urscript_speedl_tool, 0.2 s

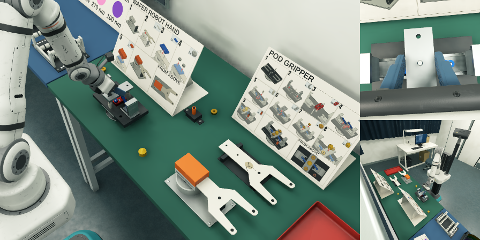R -232 1029 1030, 44 82 38, 66 0 -75, 43. Base. Camera 1142, 0 76 65, 100 0 0

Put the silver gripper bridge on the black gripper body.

speedl(in_tool([-0.011, 0.001, 0.010, 0.00, 0.00, 0.00]), a=5)
rq_move(177)
set_base([0.000, 0.000, 0.00])
